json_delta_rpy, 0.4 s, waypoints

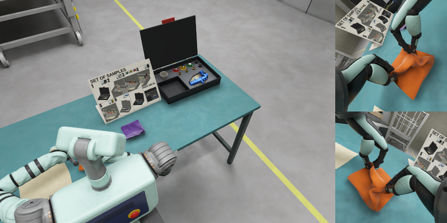R 381 -18 53, 12 32 -94, 98 -16 8, 0, tips 12 37 104, 15 46 106, 3 43 105. L 420 56 55, -4 -1 -100, -71 70 2, 0, tips 15 -37 102, 18 -49 105, 4 -46 104. Base. Camera -386 -19 1180, 57 -34 -75, -51 -86 0

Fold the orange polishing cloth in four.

{"right": {"position": {"x": 26.5, "y": -11.5, "z": -10.9}, "rotation": {"roll": 0.0, "pitch": -0.1, "yaw": 1.5}, "thumb": {"thumb_x": 2.6, "thumb_y": 16.4, "thumb_z": -7.1}, "index": {"index_x": 1.5, "index_y": -15.1, "index_z": -6.1}, "middle": {"middle_x": 0.9, "middle_y": -5.3, "middle_z": -2.9}}, "left": {"position": {"x": 29.0, "y": -9.6, "z": -12.1}, "rotation": {"roll": -0.2, "pitch": 0.0, "yaw": 1.6}, "thumb": {"thumb_x": -0.4, "thumb_y": -11.8, "thumb_z": -5.1}, "index": {"index_x": -0.9, "index_y": 12.8, "index_z": -5.1}, "middle": {"middle_x": 0.2, "middle_y": 2.1, "middle_z": -1.8}}}
